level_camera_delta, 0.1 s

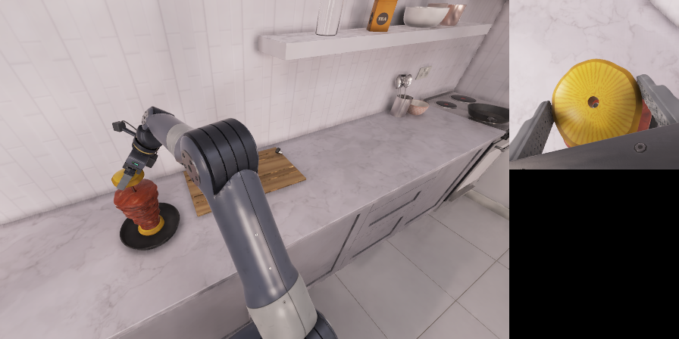R -398 434 501, -64 77 -8, -12 0 99, 89. Base. Camera 701, 0 63 77, 100 0 0

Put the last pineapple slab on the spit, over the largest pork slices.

R500501499500500500499 B500500500
